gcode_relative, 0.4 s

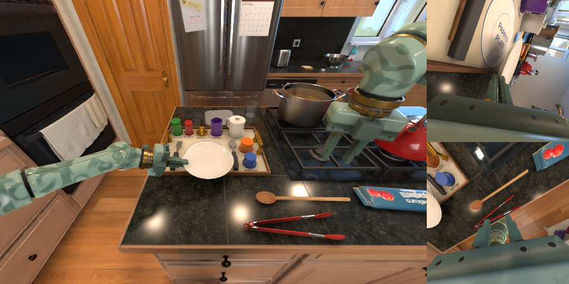R 410 -292 248, 0 0 -100, -35 -94 1, 33. L 553 110 70, 29 -84 -46, 16 -43 89, 4. Base. Head 0 39. Camera 139 0 509, 78 0 -63, 0 -100 0

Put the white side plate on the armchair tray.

T2 G91 G1 X59.8 Y10.0 Z4.0 A0.1 B-0.3 C8.5 S0.0
